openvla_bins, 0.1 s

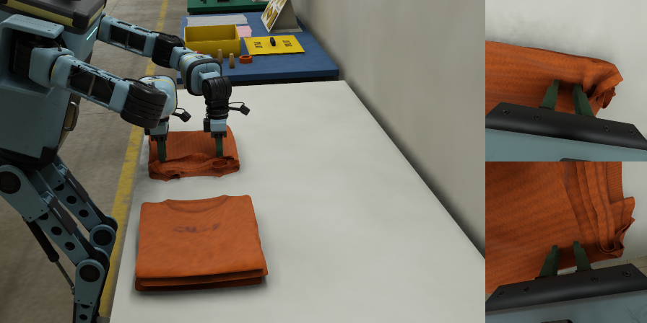R -247 -16 1883, 3 92 40, 5 40 -92, 28. L -71 -23 1883, 3 92 38, 5 38 -92, 28. Base. Camera 1584, -3 -91 -41

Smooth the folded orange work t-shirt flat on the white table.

128 130 124 125 128 128 71 128 131 123 124 128 127 65 128 128 128
